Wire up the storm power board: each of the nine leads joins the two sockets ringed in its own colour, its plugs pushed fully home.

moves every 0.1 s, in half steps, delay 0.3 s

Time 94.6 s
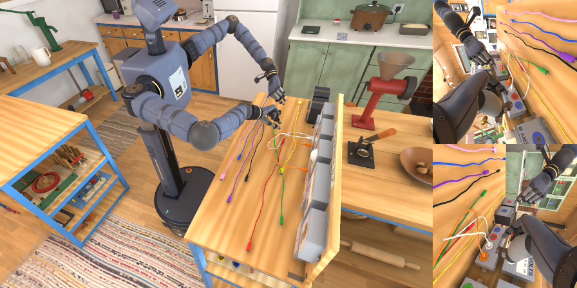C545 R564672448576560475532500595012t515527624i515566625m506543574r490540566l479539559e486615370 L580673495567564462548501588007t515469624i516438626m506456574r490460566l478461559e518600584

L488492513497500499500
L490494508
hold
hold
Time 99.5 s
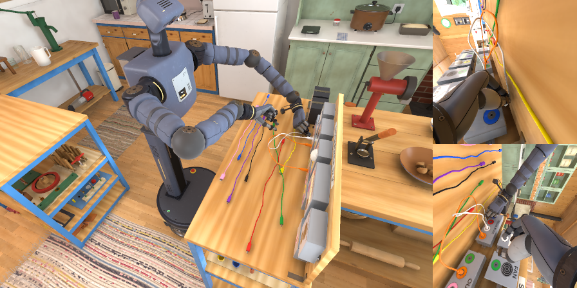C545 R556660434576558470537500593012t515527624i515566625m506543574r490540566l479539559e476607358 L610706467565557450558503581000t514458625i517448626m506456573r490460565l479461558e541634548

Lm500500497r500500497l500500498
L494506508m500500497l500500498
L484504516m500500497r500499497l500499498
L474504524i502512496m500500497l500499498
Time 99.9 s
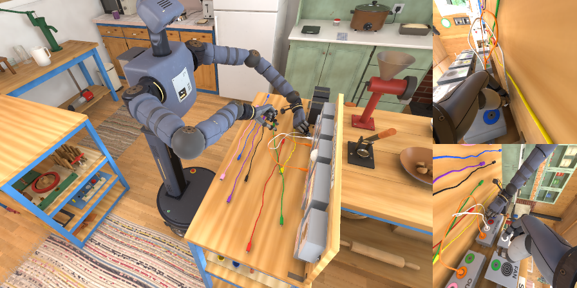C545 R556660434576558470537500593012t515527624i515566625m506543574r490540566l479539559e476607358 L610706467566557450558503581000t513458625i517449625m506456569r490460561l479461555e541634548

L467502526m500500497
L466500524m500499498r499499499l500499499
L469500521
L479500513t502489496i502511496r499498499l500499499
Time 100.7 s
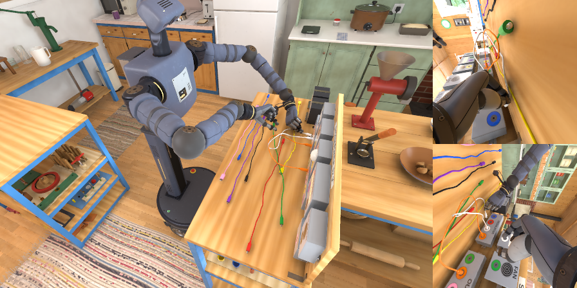C545 R556660434576558470537500593012t515527624i515566625m506543574r490540566l479539559e476607358 L602706474566557451558503581000t513458625i517449625m506455563r490458556l478459551e538632560

Lt502493498i501506498m500500502r500500502
L500502500t502501499i500498500m500500504r500500502l500500503
Lt502510499i499489500m500500506l500500503
Lt502513499i498486500m500500506r500502504l500501502
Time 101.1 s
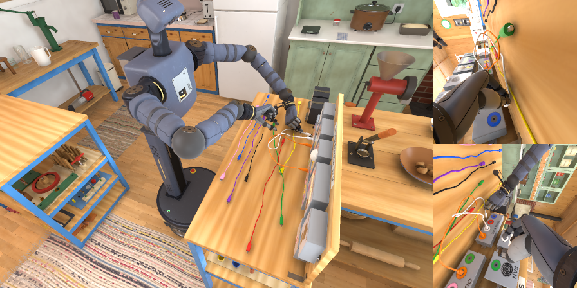C545 R556660434576558470537500593012t515527624i515566625m506543574r490540566l479539559e476607358 L601705474566557451558503581000t513459626i517449626m506456566r490458559l479460553e538632560

Lt501513499i498486499r500502504l500500502
Li499490500l500500502
Lt501505500i500497500r500500502
Li500501500
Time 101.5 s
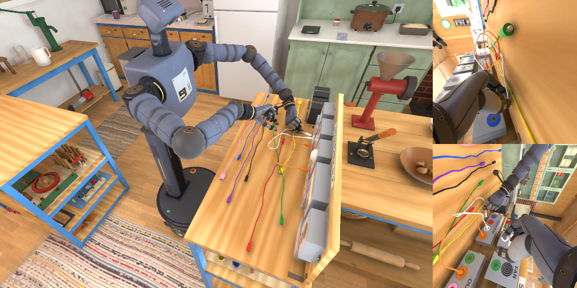C545 R556660434576558470537500593012t515527624i515566625m506543574r490540566l479539559e476607358 L601706474565558451558503581003t515466624i516440625m506456573r490459562l478460556e538632560

L500488500501500502500i500502500r500500501l501500501
L500468500503500503500
L502456499508500510500t501499500
L503458497512502517500t500498500l500501501
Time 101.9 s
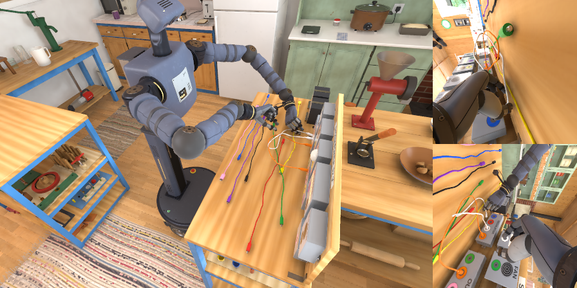C545 R556660434576558470537500593012t515527624i515566625m506543574r490540566l479539559e476607358 L601706474565558451558503581014t514473624i515433625m506456574r490460565l478460558e538632560

L503462497516502522500
L503468497517500524500
L503470497517500524500
L504472499517502524500
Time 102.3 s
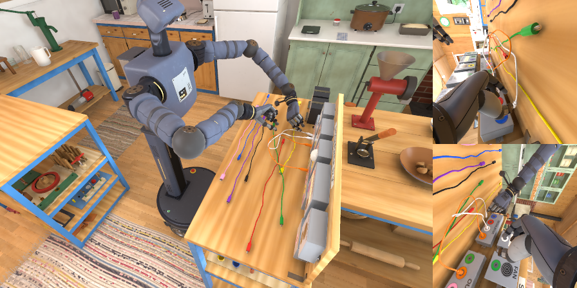C545 R556660434576558470537500593012t515527624i515566625m506543574r490540566l479539559e476607358 L601698474561565454559503581014t515473624i515434625m506456574r490460566l479460559e540623559

L504476499512500517500
L502488499507500508500
hold
hold
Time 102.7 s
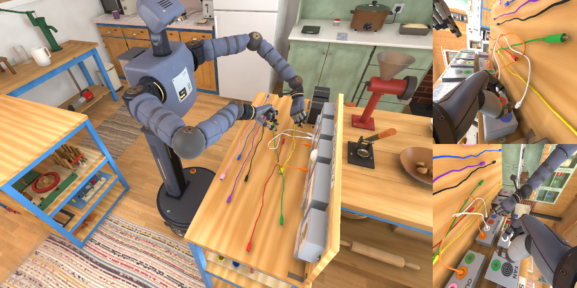C545 R556660434576558470537500593012t515527624i515566625m506543574r490540566l479539559e476607358 L602692474548579462559503581013t515472624i515434625m506456574r490460566l478461560e544612552

hold
L472494510e487498536
L453488516e478502560
L481490500e490508527
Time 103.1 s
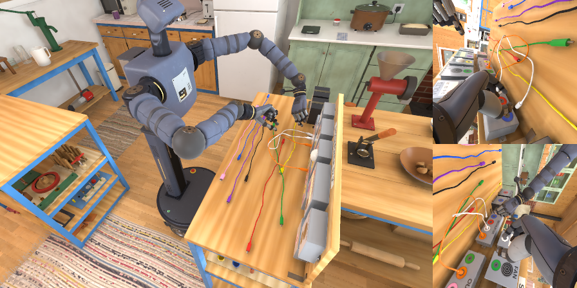C545 R556660434576558470537500593012t515527624i515566625m506543574r490540566l479539559e476607358 L602691474545582465559503581013t515472624i515434625m506456574r490460566l478461560e544609550

L521498476
L546506463
R502504495500500500500 L553510463
L543508470
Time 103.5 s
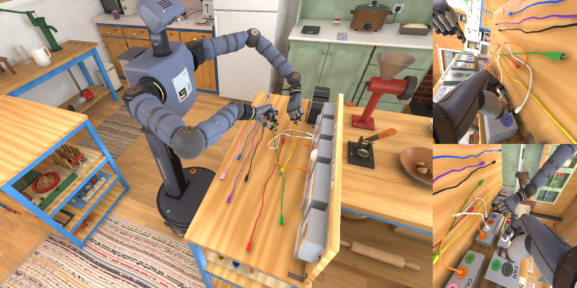C545 R556660434576558470537500593012t515527624i515566625m506543574r490540566l479539559e476607358 L597689475545582465559503581013t515472624i515434625m506456574r490460566l478461560e542610557

L530504481
L514500493
R499498503 L505498496
hold
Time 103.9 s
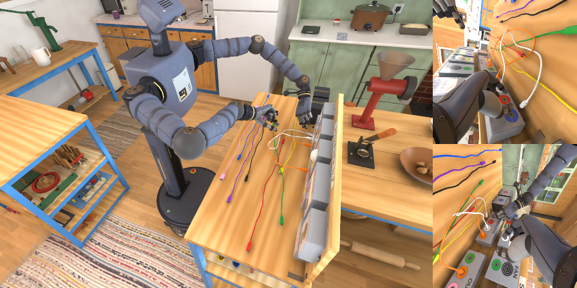C545 R556660434576558470537500593012t515527624i515566625m506543574r490540566l479539559e476608358 L607691468544582465559503581013t515472624i515434625m506456574r490460566l478461560e546615545

hold
L501520504490500489500
L503538509481502475500
L503548514478502472500
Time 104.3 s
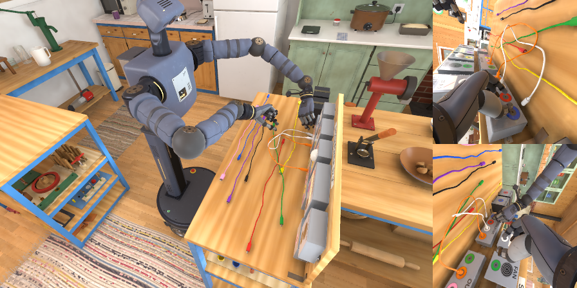C545 R556660434576557470537500593012t515527624i515566625m506543574r490540566l479539559e476608358 L608691467545582465559503581013t515472624i515434625m506456574r490460566l478461560e546616542

L504544511478502472500
L503544508483502474500
L502540506487502481500
L501530504492500490500
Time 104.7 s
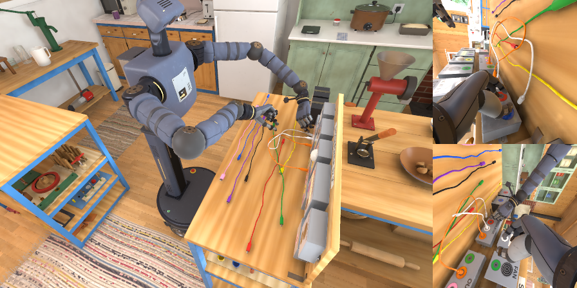C545 R556660434576557470537500593012t515527624i515566625m506543574r490540566l479539559e476607358 L609697468555571456560504580013t515472624i515434625m506456574r490460566l478461560e544625547

L501522502
L500512500499500498500
hold
hold
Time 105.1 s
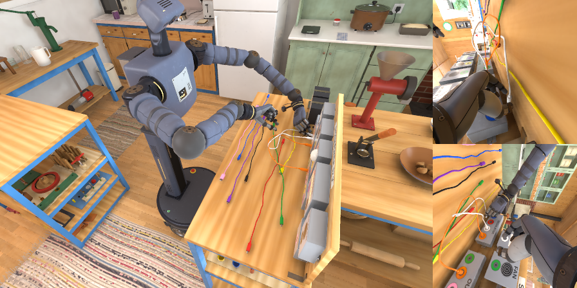C545 R556660434576557470537500593012t515527624i515566625m506543574r490540566l479539559e476607358 L610705469563558449561503579013t515472624i515434625m506456574r490460566l478461560e540636550

Lt502496499i501505499m500500499r500499499l501500499
Lt502491498i501509498m500500497r500500497l501500497
Lt503486497i502514496
L500502500t503486496i503514495m500500497r500500497l501500497
Lt502489497i502512496m500500497r500500497l501500497
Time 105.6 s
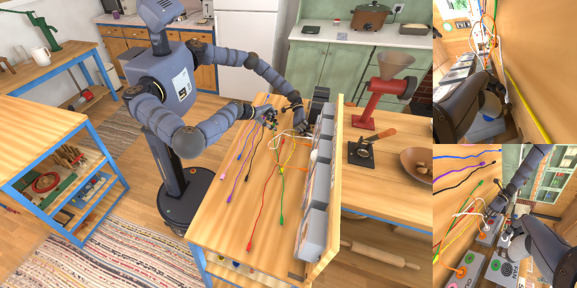C545 R556660434576557470537500593012t515527624i515566625m506543574r490540566l479539559e476608358 L610706469564557448561503579012t513472624i515434625m506456574r490460566l479461560e540638549

Lm500500497r500500497
Lm500500497r500500497l500500498
L501502502t502489497i502512497m500500497r500499497l500500498
Li502512496m500500497l500499498
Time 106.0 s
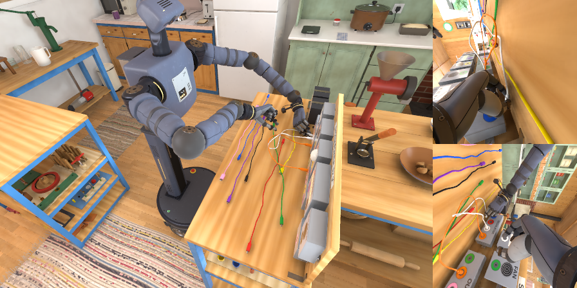C545 R556660434576557470537500593012t515527624i515566625m506543574r490540566l479539559e476608358 L610706468564557448561503579000t515464622i516441623m506456570r490460562l479461556e540638549

Lt502488496m500500497r500499498
Lt502487496i502513495m500500497l500499499
hold
Lm500499499r499499499l500499499
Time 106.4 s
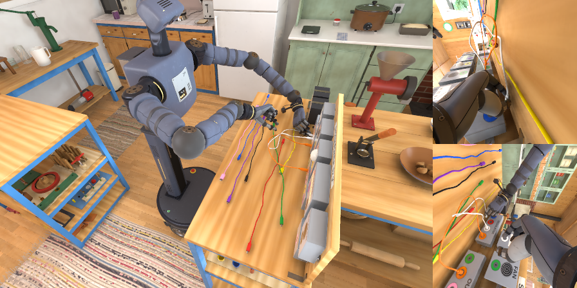C545 R555660434576557470537500593012t515527624i515566625m506543574r490540566l479539559e476607358 L610706469564557448561503579000t514464623i516441624m506456566r490460558l479461553e540637549

hold
Lt502489496i502512496r500499499l500499499
L501504502t502492498i502509498r500499499
L501506502t501495498i501507498r500498499
L500508500t501496499i500505499
L500510500t501497499
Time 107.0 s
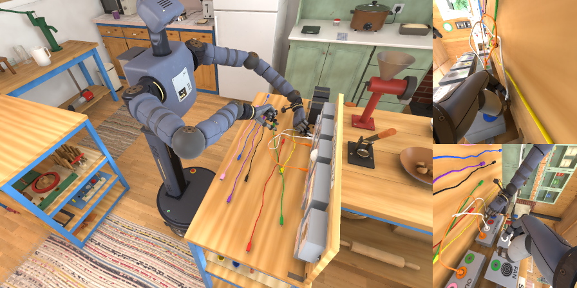C545 R556660434576557470537500593012t515527624i515566625m506543574r490540566l479539559e476607358 L610706469564557448561503579001t514464623i516441624m506455563r490458557l478459551e540637549

Lt501497499i500503499m500500501r500500501l500500501
Lt501498499i500502499m500500502r500501502
Lm500501502l501501502
Lt501498500m500501502r500501502
